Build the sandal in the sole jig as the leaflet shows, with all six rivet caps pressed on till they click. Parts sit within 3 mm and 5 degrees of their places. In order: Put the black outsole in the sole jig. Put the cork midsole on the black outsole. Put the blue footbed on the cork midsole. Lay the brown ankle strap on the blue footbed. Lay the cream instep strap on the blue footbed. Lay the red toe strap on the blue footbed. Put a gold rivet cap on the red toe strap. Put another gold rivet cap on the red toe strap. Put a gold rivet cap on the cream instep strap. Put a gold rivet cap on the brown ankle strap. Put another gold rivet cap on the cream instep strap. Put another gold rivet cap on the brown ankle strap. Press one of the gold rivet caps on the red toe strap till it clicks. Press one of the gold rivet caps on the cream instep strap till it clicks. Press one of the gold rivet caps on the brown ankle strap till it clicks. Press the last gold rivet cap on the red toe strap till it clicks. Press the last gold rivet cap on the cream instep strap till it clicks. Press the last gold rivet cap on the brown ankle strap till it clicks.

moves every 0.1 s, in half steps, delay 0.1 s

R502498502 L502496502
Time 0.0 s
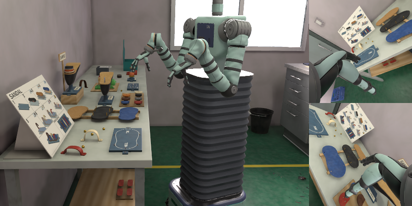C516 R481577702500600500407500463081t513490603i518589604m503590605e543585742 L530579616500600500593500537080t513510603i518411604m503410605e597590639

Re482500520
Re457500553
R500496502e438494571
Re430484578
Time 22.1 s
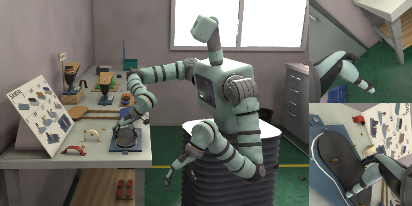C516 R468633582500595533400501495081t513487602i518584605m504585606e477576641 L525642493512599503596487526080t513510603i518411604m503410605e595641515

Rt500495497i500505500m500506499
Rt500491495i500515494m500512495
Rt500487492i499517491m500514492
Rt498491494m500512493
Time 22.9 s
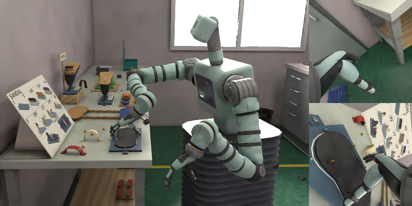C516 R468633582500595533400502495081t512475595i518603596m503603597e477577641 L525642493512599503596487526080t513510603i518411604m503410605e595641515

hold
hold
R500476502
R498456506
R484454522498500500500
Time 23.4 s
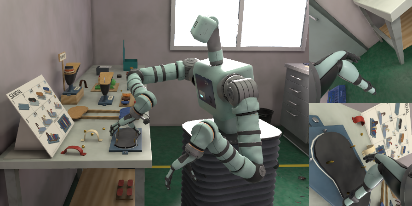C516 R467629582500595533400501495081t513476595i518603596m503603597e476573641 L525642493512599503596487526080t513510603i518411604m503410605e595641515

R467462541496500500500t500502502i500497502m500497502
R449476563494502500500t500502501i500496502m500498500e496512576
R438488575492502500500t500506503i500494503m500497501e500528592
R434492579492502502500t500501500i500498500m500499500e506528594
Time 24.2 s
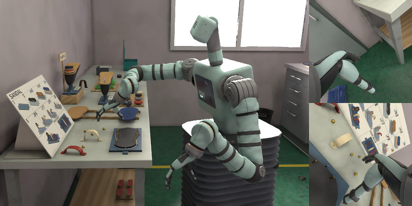C516 R444622609500597523400500497081t512482599i518596600m504599599e479577677 L525642493512599503596487526080t513510603i518411604m503410605e595641514

R434494579492502502500i500504498m500502500
R434494577492502502500t500496498m500502500
R436492577492502502500
R436490577492502502500
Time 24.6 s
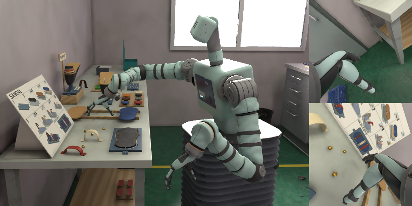C516 R427621628499599516400499498081t513479598i518599598m504600599e485577689 L525642493512599503596487526080t513510603i518411604m503410605e595641514

R436492577492502502500
R436492577492500502500
R436492577492500502500
R436492577492502502500
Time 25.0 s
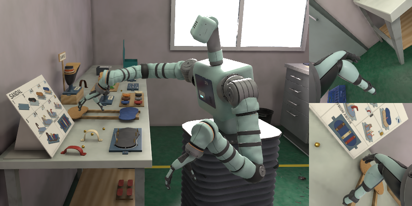C516 R412620646499600510400499499081t513479597i518599598m503600599e488576696 L525642493512599503596487526080t513510603i518411604m503410605e595641514

R436492575492502502500
R438494575492502502500
R438494575492502502500
R441496569492502502500
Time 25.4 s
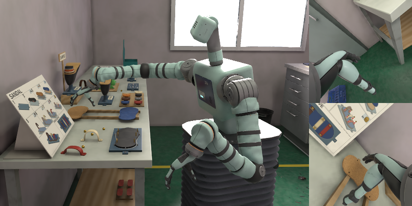C516 R399619661498600504400498500081t513479597i518599598m503600599e488577695 L525642493512599503596487526080t513510603i518411604m503410605e595641514

R449502559494502502500
R467516537496500502500
R486524516
R498516504
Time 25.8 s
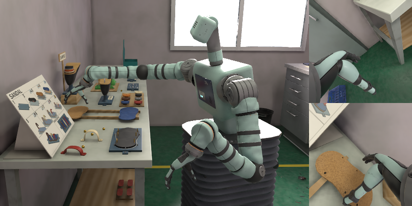C516 R389622672498600499400498500081t513479597i518599598m503600599e486579691 L525642493512599503596487526080t513510603i518411604m503410605e595641514

hold
hold
hold
hold
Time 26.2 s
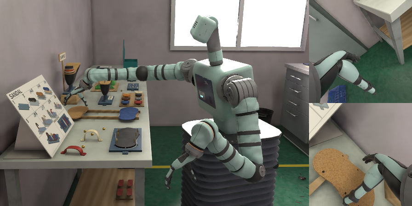C516 R389623672497600500400497501081t513479597i518599598m503600599e486579690 L525642493512599503596487526080t513510603i518411604m503410605e595641514

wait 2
R504496496
hold
R502496498
hold
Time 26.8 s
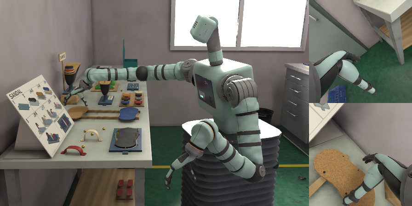C516 R389623672497600500400497500081t513479597i518599598m503600599e485579690 L525642493512599503596487526080t513510603i518411604m503410605e595641514

hold
R504514502
R504530502500502502500
R502534502
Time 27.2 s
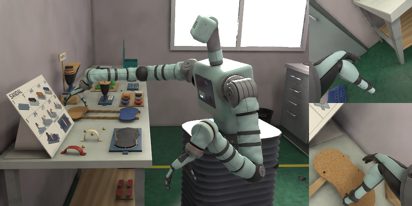C516 R389626672497600500400497501081t513479597i518599598m503600599e486581690 L525642493512599503596487526080t513510603i518411604m503410605e595641514

R502532502
R502528500
R502524500
R504512500
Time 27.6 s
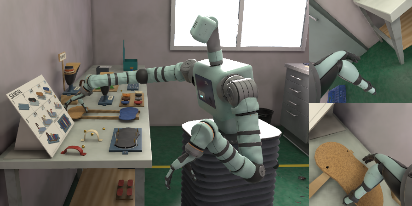C516 R389634672497600500400497501081t513479597i518599598m503600599e486584689 L525642493512599503596487526080t513510603i518411604m503410605e595641514

hold
hold
Rt500502501i500497502m500497502
R502496500t500505502i500495503m500494503
Ri500495503m500494503
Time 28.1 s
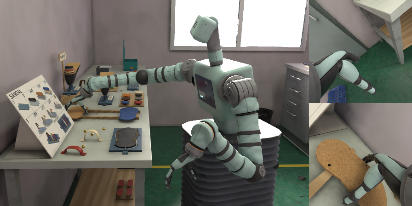C516 R389635672497600500400497501081t512480598i518598599m504599600e486585689 L525642493512599503596487526080t513510603i518411604m503410605e595641514

Rt500503502i500495503m500495503
Rt500499501i500495503m500501500
Rt500498499i500499500m500499500
Rt500502501i500498500
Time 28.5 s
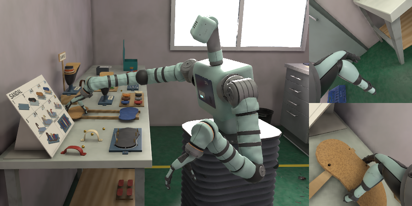C516 R389635672496600500400496501081t512481599i518594602m504595603e486585689 L525642493512599503596487526080t513510603i518411604m503410605e595641514

Rt500504501i500499500m500498500
R502494500t500505502i500499501m500498501
R504486500t500503501i500498501
R504474500i500496502m500497502
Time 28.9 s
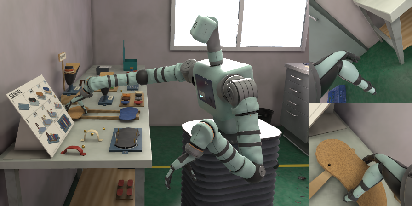C516 R389634672497600500400497501081t513483600i518594602m504595603e486584689 L525642493512599503596487526080t513510603i518411604m503410605e595641514

R502458500t500502501m500496501e496476500
R502446500
R504444498
R504454500
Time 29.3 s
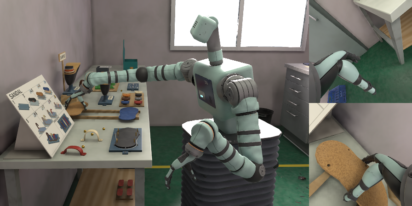C516 R389625672496600500400496501081t513483600i518593602m504594603e486579691 L525642493512599503596487526080t513510603i518411604m503410605e595641515

R502472500
R502488500
hold
hold
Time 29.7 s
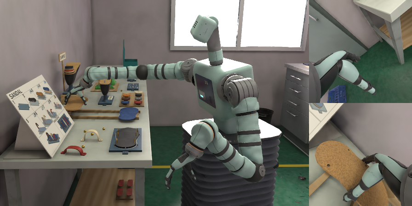C516 R389621672497600500400497501081t513483600i518593602m503594603e486578691 L525642493512599503596487526080t513510603i518411604m503410605e595641514

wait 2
R522494490
R544494477498498500500
R561494461496498500500t498502501
R575496444494498500500
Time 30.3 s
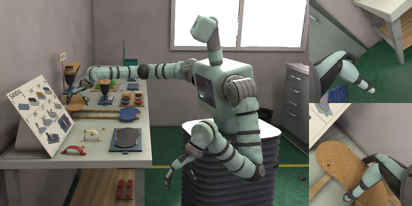C516 R395621669496600499400496501081t513483600i518593602m503594603e490577698 L525642493512599503596487526080t513510603i518411604m503410605e595641514

R579496432
R574496426
R572496422
R572496420498498500500
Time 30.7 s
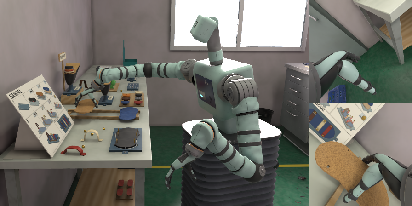C516 R413621652496600497400496500081t512482600i518593602m503594603e494576703 L525642493512599503596487526080t513510603i518411604m503410605e595641514

R572494420
R572494420t501504501
R570494420
R570496420
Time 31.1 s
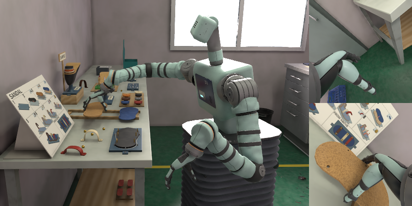C516 R426620637495600496400495500081t512483600i518593602m503594603e492577701 L525642493512599503596487526080t513510603i518411604m503410605e595641514

R570496420498498498500e475504467
R570494422
R570494422
R570494422
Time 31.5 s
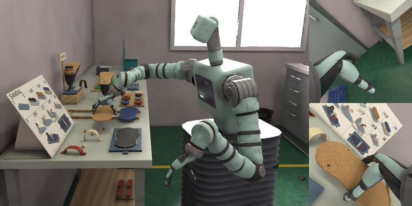C516 R441620619495600496400495499081t513484600i518593602m503594603e486578692 L525642493512599503596487526080t513510603i518411604m503410605e595641514

R570496422
R570496422t498502500i499497501
R568494425
R568494425498500500500
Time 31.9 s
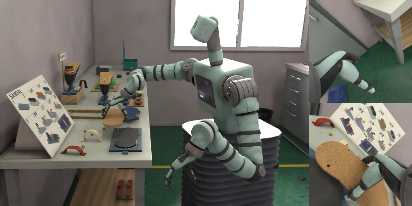C516 R456620602495600496400495499081t513484600i518593602m503594603e480579677 L525642493512599503596487526080t513510603i518411604m503410605e595641514

R566494423
R558498425
R533510439
R511522456
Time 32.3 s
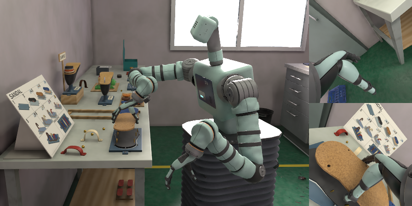C516 R469620583495600495400495499081t512484599i518593602m503594603e476578658 L525642493512599503596487526080t513510603i518411604m503410605e595641514

R502532478
R500532496
R500518504t501502501
R502504504
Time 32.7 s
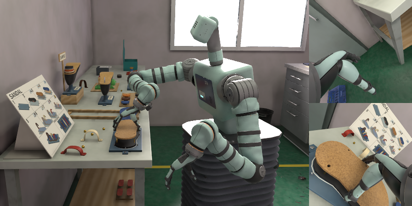C516 R469627580496600495400496499081t512484599i518593602m503594603e477583656 L525642493512599503596487526080t513510603i518411604m503410605e595641514

hold
hold
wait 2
Rt498502501i500498501
R500498504
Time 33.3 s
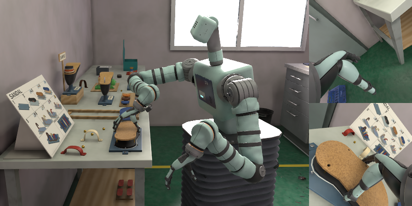C516 R469627581496600495400496499081t513483600i518593602m503594603e477584656 L525642493512599503596487526080t513510603i518411604m503410605e595641514

hold
R502496504
hold
hold
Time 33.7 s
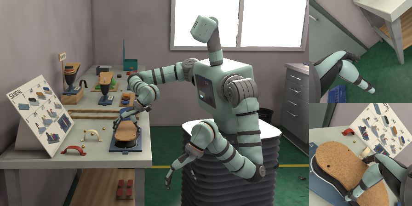C516 R469627581496600495400496499081t512483600i518594602m503594603e477584656 L525642493512599503596487526080t513510603i518411604m503410605e595641514

R502506500498498500500
R502514500
R502516502
R502516502
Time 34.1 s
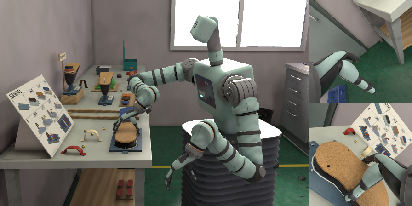C516 R469630581496600494400496498081t512483600i518594602m503594603e477586657 L525642493512599503596487526080t513510603i518411604m503410605e595641514

R502516500
R502514500
R502506502
R502500502t500502501m500498501
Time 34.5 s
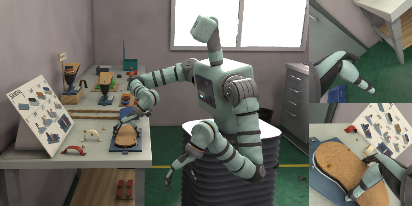C516 R469633581496600494400496498081t512483600i518594602m503594603e478588657 L525642493512599503596487526080t513510603i518411604m503410605e595641514

Rt500501500i500499500m500499500
Rt500499500i500501500m500500499
Rt500499499i500502499m500501499
Rt499498499i500502499m500502499
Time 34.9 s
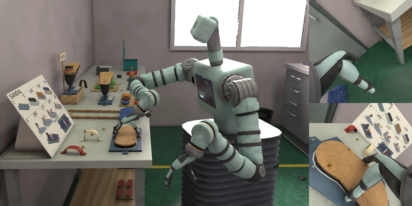C516 R469634581496600494400496498081t512482599i518595601m503595602e478588657 L525642493512599503596487526080t513510603i518411604m503410605e595641514

Rt498498498i500502498m500503498
Rt500496497i500506496m500505497
Rt500498498i500505496
Rt502499500i500503498
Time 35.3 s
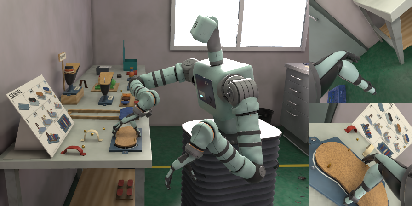C516 R469633581496600494400496498081t511479597i518600598m503600600e478588657 L525642493512599503596487526080t513510603i518411604m503410605e595641514

hold
Rt501500500
Ri500499500
hold
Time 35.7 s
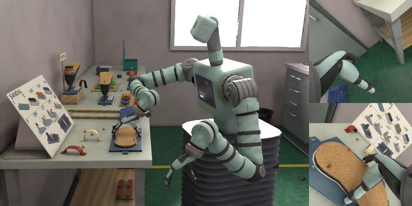C516 R469633581496600494400496498081t513479597i518600598m503600599e478588657 L525642493512599503596487526080t513510603i518411604m503410605e595641514

hold
hold
R502476502
R502454506
R501454528504502500500
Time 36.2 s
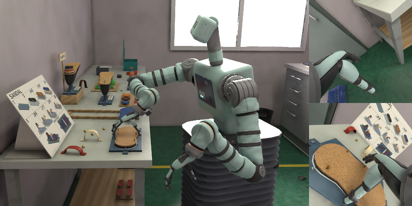C516 R469629581496600494400495498081t513479597i518599598m503600599e477585657 L525642493512599503596487526080t513510603i518411604m503410605e595641514

R497464554506504498500t500502501i500499501m500498501
R496474580504504498500t500503501i500499500
R496484598504502500500t500501501i500499501e516490594
R496490608t500502501
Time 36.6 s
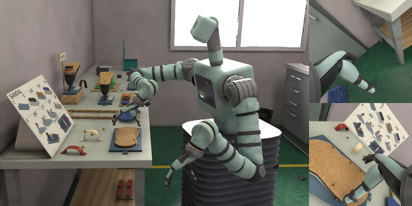C516 R468623597496600497400496500081t513481598i518598598m503599600e478580672 L525642493512599503596487526080t513510603i518411604m503410605e595641514

R494492610t500503501i500499501m500499500
R494492608t500499500i500499500
R496490606502502500500t500499500m500501500
R496490606m500501500
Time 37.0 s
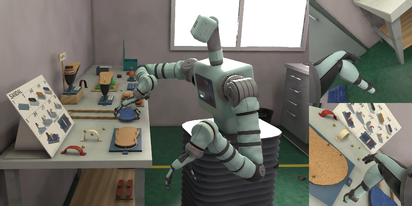C516 R467622621496600498400496501081t513481599i518597599m503598600e489575697 L525642493512599503596487526080t513510603i518411604m503410605e595641515

R494490606502502498500
R494490606
R496490606502500500500
R496490606
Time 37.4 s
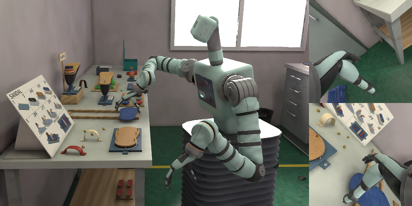C516 R466620648497600499400497501081t513481599i518598598m503599600e509562716 L525642493512599503596487526080t513510603i518411604m503410605e595641515

R494490604502502500500
R494492598
R496498586
R499512554
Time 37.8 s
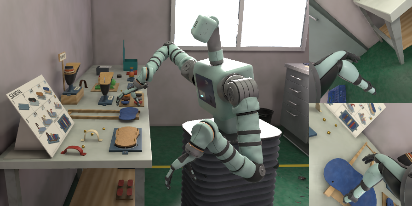C516 R464620666497600500400497501081t513481599i518598598m503599600e528543721 L525642493512599503596487526080t513510603i518411604m503410605e595641515

R500526520
R500520504
hold
hold
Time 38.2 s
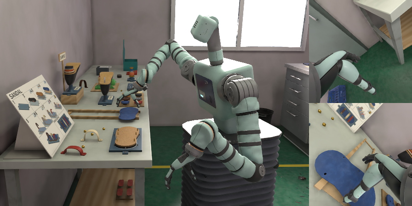C516 R464624669497600500400497502081t513481599i518598598m503599600e528544722 L525642493513599503596487526080t513510603i518411604m503410605e595641515

hold
hold
hold
hold
hold
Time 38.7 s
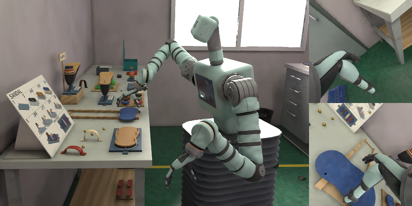C516 R464624669497600500400497502081t513481599i518598598m503599600e528544722 L525642493512599503596487526080t513510603i518411604m503410605e595641515

hold
R502498498
hold
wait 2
R502514500
